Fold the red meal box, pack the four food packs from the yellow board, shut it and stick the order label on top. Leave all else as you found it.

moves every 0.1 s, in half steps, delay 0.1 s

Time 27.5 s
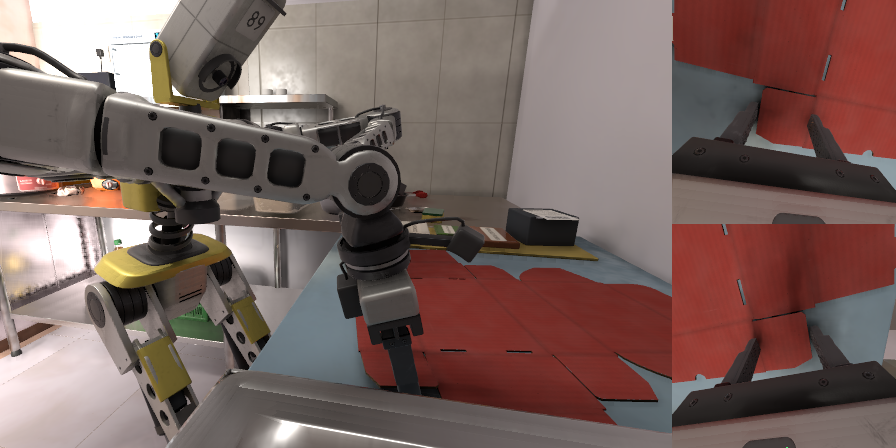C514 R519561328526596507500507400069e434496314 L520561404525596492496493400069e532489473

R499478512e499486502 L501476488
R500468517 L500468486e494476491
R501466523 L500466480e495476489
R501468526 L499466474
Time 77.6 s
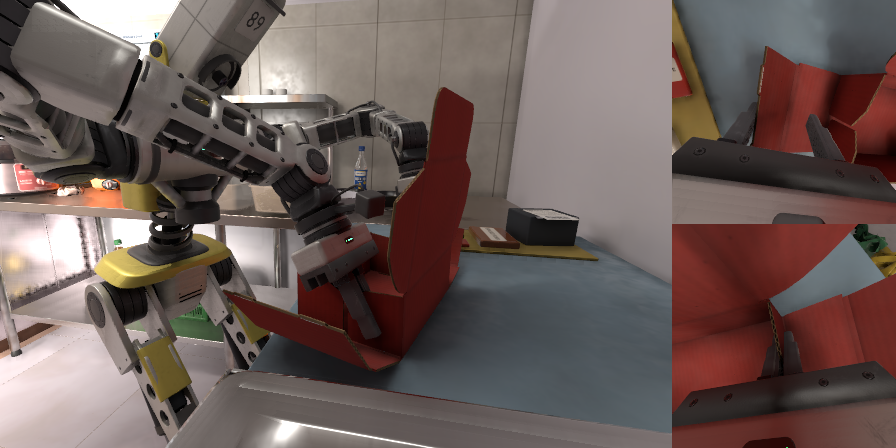C514 R512557338544586473446501416002e433481317 L547549413515596475445487418062e526484496

L501498498500500500460
L504500501500500500460
L503500500500500500478
L505502503
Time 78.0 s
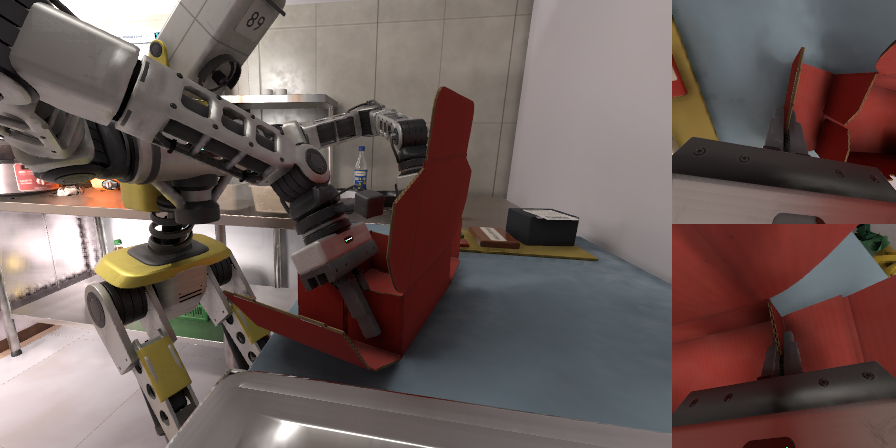C514 R512557339544586473446502416002e433482317 L547549412514596474445486418003e526484496

L505498503
L503480500506500495500
L497458493513500492500
L491438481517498490500
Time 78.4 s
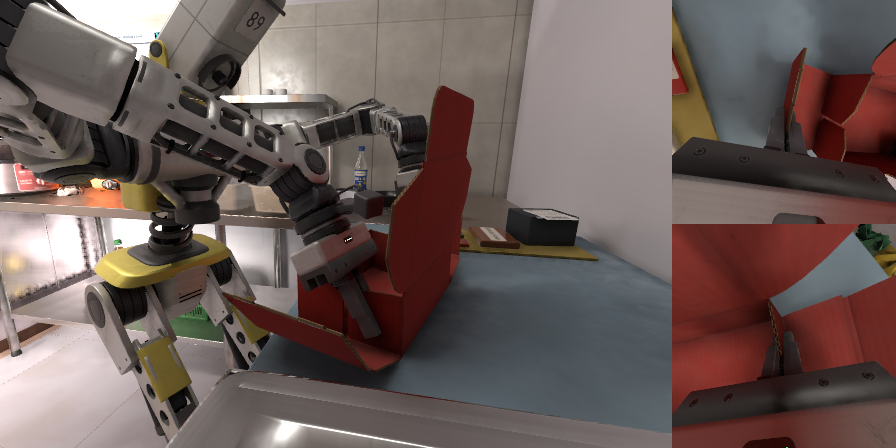C514 R512557339545586474446503416002e433482316 L546544411516596477446489417002e526482494

R499522492489500495500 L485430470519496487500
L475432455522494486500
L470440446519494487500e488438410
L469456443515494489500
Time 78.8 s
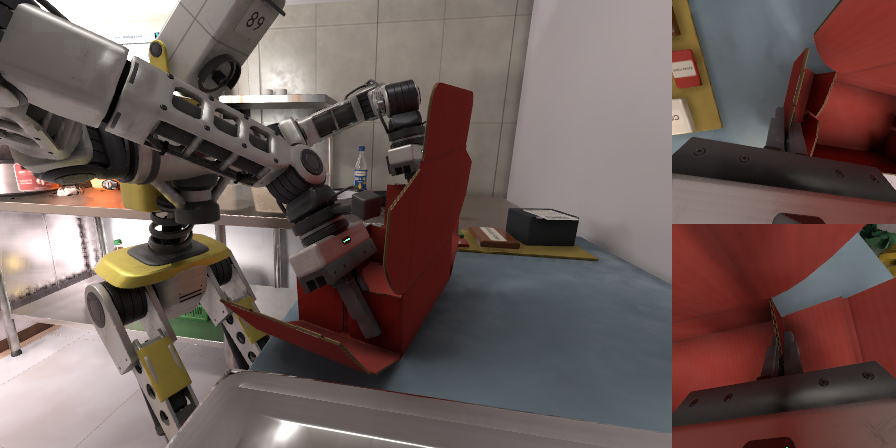C514 R513557339547585477447506415003e432482315 L540531402524597491448505415002e525470478

L474470450513494489540
L487482471506494495540
L499490494500496500540
R499524494 L511492515496500502540
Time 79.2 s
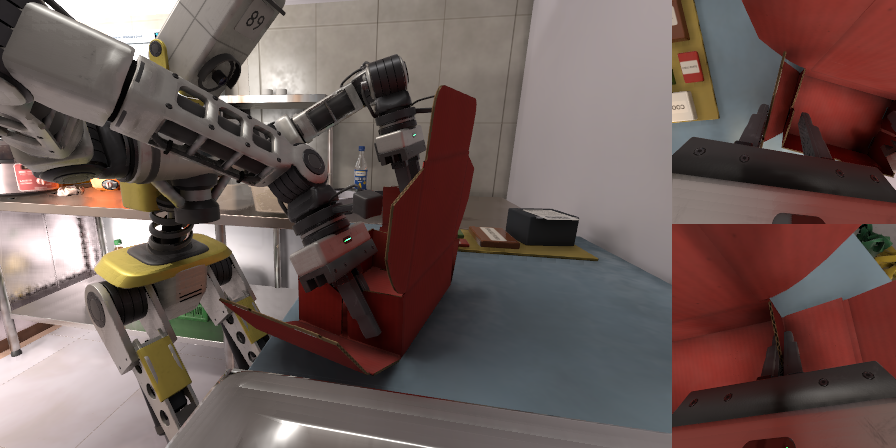C514 R513557339545585473447502415002e433482317 L537527396528596497451512414054e523466469

L517484524495502504531
L517470524495502504500
L517460524492502504485
L533476546485504507500
